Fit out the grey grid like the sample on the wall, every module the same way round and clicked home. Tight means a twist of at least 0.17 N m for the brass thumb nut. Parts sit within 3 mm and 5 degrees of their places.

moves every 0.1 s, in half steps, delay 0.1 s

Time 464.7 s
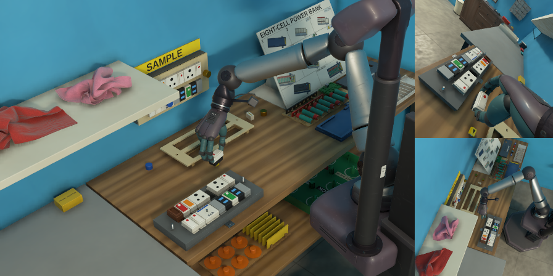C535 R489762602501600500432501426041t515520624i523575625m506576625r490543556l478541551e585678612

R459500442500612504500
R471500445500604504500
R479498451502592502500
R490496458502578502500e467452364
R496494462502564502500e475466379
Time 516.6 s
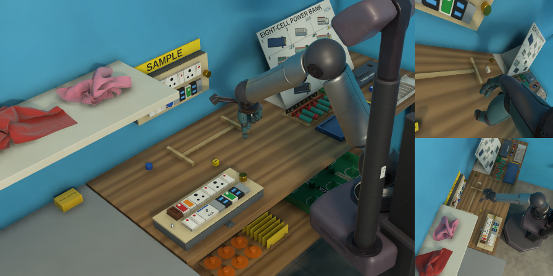C535 R516766640500600499511501599038t515520625i524572625m507573625r490540566l478539559e560662560

R516506653502490502500
R518506653500492502500
R520506653
R526506653500496502500
R530506647
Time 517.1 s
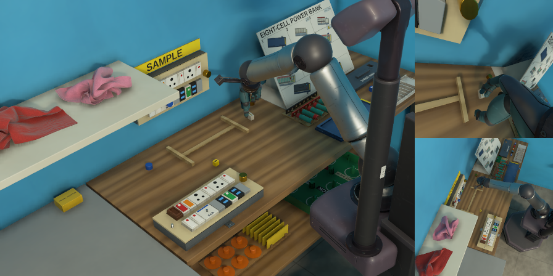C535 R518768678500600499501501600038t515520625i524572625m507573625r490540566l478539559e557670584

R529506635
R526506619
R521504593
R518502567
R510500538
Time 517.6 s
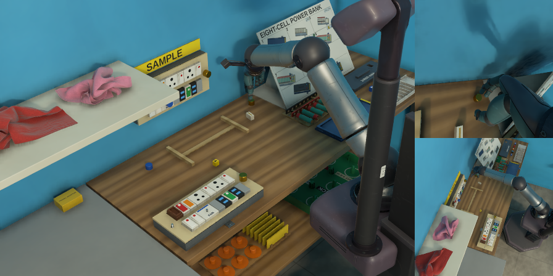C535 R524769706500600499500501600038t515520625i524572625m507573625r490540566l478539559e561682605

hold
R502498504
hold
hold
R502522500502500500500
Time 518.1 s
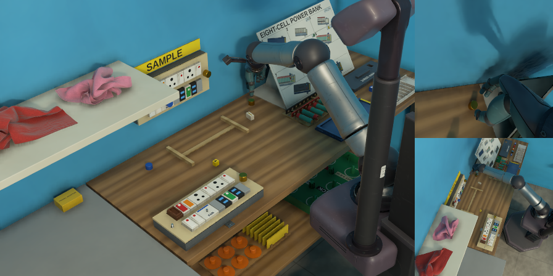C535 R525769711500600500500500600038t515520625i524572625m507573625r490540566l478539559e562685608

R502542500
R502552498
R502544500
R502532498
R502524498t500502500m500499500
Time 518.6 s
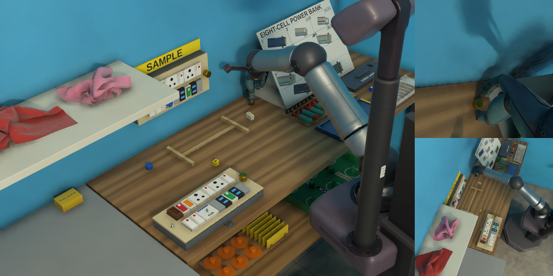C535 R525778712500600500500500600038t515520625i524572625m507573625r490540566l478539559e560688609

R502516498t500506499i499498500m500497499r500500499
R502508500t500506500i499496501m500495500r499500500
R502504500t500512500i500489500m500488500
R502502500t500510500i500488500m500489500r500500501
Rt500502499i500499499m500500499
